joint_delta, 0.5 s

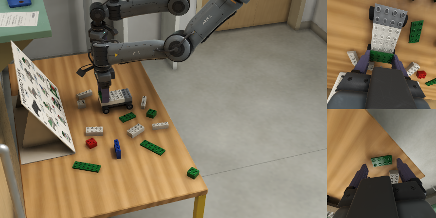R joints 2 2 20 83 -11 -86 27, 423 -378 36, 0 0 -100, -59 -81 0, 84. L joints 34 -4 -38 50 -61 -70 -86, 485 -6 66, 0 -1 -100, -1 100 -1, 63. Torso joints 517. Base. Camera 751 1492 1183, -26 -74 -62, -95 31 3

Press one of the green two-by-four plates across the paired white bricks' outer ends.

R499500500500500500500500 L500500491492510507495486 B500500500
